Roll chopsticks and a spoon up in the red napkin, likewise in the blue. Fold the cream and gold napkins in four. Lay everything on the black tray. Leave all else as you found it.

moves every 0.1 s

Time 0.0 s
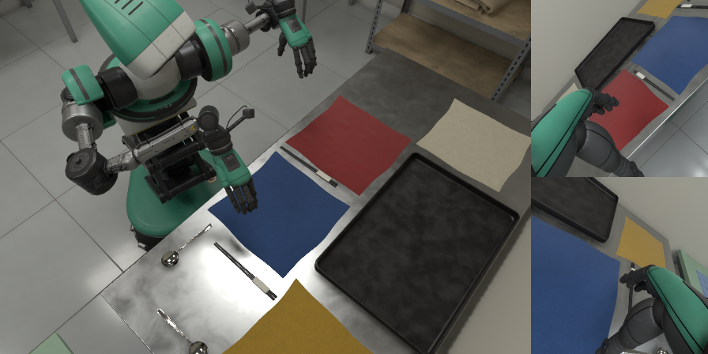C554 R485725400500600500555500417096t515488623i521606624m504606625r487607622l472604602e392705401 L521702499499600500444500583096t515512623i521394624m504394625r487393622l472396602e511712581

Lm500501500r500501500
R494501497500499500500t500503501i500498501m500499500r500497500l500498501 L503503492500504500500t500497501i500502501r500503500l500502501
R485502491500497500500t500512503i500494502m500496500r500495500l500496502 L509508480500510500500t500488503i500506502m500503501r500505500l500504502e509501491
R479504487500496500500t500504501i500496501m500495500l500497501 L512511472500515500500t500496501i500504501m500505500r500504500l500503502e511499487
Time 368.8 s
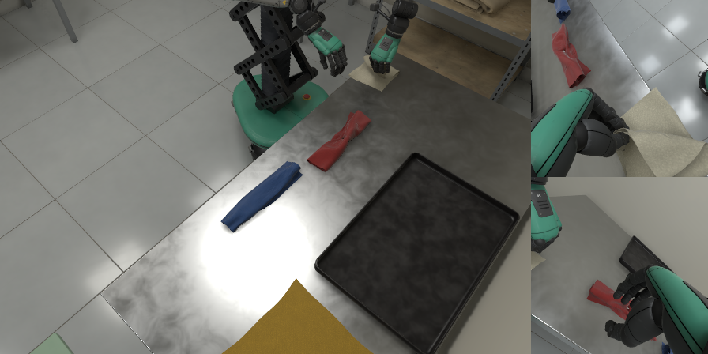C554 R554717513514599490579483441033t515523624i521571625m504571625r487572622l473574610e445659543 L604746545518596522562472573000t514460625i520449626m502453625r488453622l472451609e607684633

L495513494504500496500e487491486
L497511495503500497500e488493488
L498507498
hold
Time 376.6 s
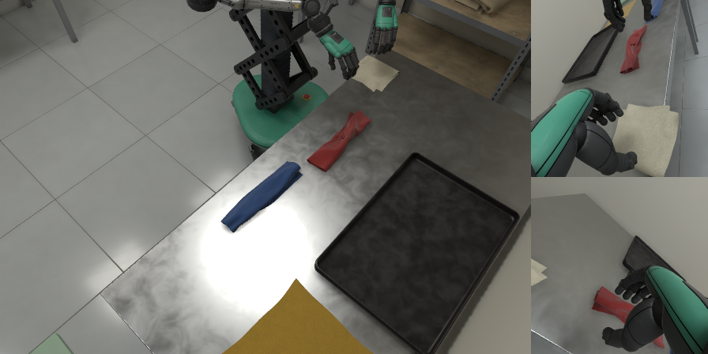C554 R564720514512599491577485438053t515512624i521581625m504581625r487581622l472584610e453666538 L604734562499599488506512599057t515489624i521417625m504417625r487416622l472414609e624693674

R519504504501501502500t500498500i500502500m500502500r500502500l500502500 L523499502502484500500t500502500
R520505504501501501500t500498500i500502500m500502500r500502500l500502500 L524498502502485500500t500502500i500498500m500498500r500498500l500498500
R523505504501501501500t500498500i500503500m500502500r500503500l500502500 L525498502503485500500i500498500
R524506505502501502500t500498500m500502500 L526498502503484500500t500502500i500498500m500498500r500498500l501499500
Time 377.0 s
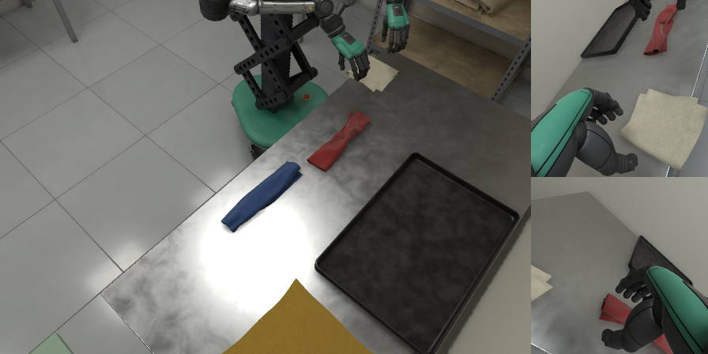C554 R573723516510599492577488437058t515510624i521584625m504583625r487584622l472587610e462671535 L615734564501600491482509598061t515491624i521415625m504415625r487414622l472411609e624693675

R526507505502501502500t500498500i500502500m500502500r500502500l501502500 L526499501503484500500
R528507505502501502500t500498500i500502500m500502500r500502500 L527499500503485501500t500502500i500498500m500498500r500498500l500499500
R530507506502501502500t500497500i500502500m500503500r500502500l500502500 L528499500503485501500t500502500
R531507506502501502500i500502500r500502500 L528499500503484501500t500503500i500498500m500498500r500498500l500498499
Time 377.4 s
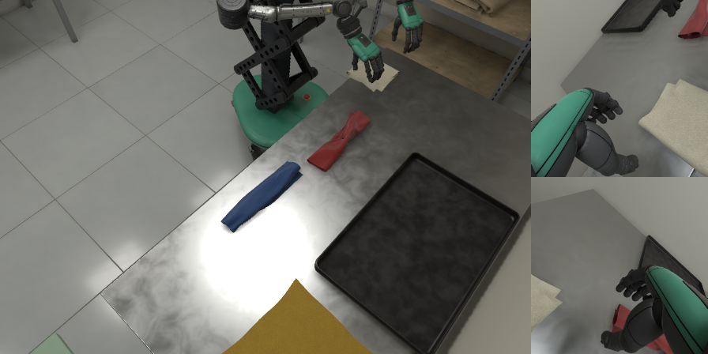C554 R586726518506600496576493435064t515508624i522586625m504586625r487587622l472588609e476678533 L627734564501600496459504591065t515493624i521413625m504413625r487412622l472411609e624693673

R532508507501502502500t500497500i500502500m500502500r500502500l500502499 L529500500503484501500t500502500m500498500e501494492
R534508507502502503500i499503500m500502500r501503500l500503499 L530499500503485501500t500502500i500498500m500498500r500498500l500497499
R535509507502501503500t500498500m500502500l500504499 L531499500503485501500m500498500
R536509507502501503500t500498500i500502500m500503500r500502500 L531500499503484502500t500502500i500498500m500498500r501498500l499495498
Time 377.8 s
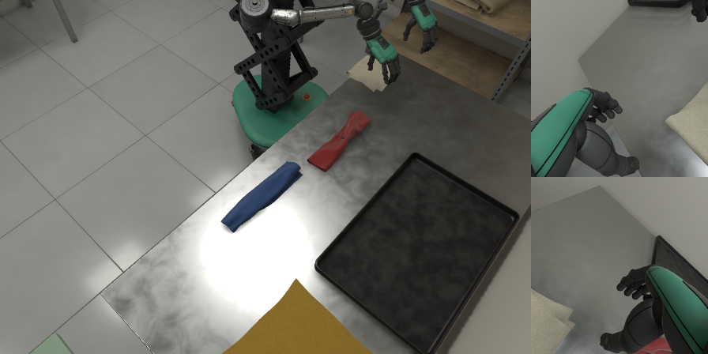C554 R600730521501600499575498434069t515505624i521589625m504589625r488589622l473591609e493682535 L640734564499600500439499579070t515496624i521411625m504411625r487410622l473409609e624690670

R538509508502502502500t500497500i500502500r500502500l500503499 L532499499503484502500
R536509508502502502500t500498500 L530499499503485501500
R522505505 L518500499501491500500r500499500
R507501502500500500500 L506499500500497500500
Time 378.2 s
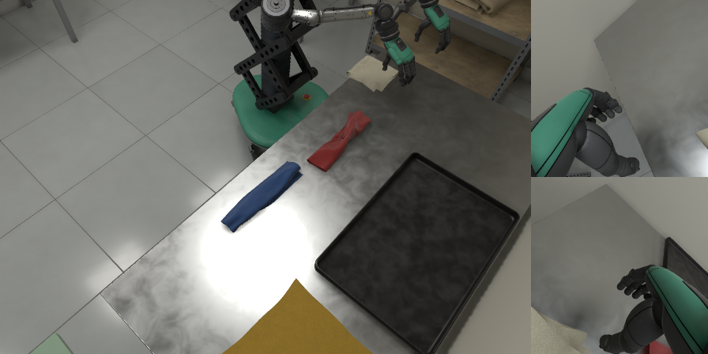C554 R613733524498600501573502432072t515503624i521591625m504591625r488591622l473593608e509684539 L650733564497600503426496568072t515497624i521410625m504410625r488409622l473410609e624689664

L500499500
hold
hold
hold
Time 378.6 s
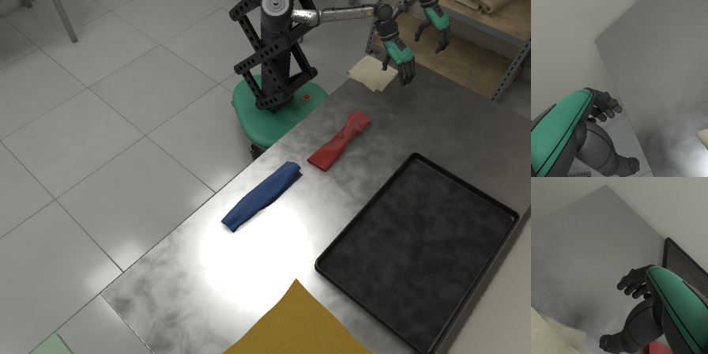C554 R612733524499600501574502432072t515503624i521591625m504591625r488591622l473593608e509684539 L650733564497600503426496568072t515497624i521410625m504410625r488409622l473410609e624689664

B500498500
B501494500
B501489500
B502484500
